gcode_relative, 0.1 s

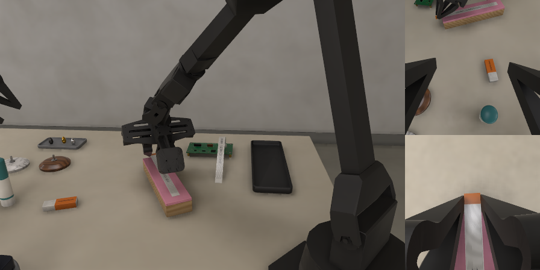R 404 -122 37, 50 31 -81, 47 -88 -4, 15. L 256 108 182, 16 -77 -62, -99 -15 -7, 66. Camera -271 -325 364, 92 12 -38, 12 -99 -2

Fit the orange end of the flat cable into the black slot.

T1 G91 G1 X-0.4 Y-0.3 Z-0.2 A-0.2 B0.1 C-0.1 S4.8
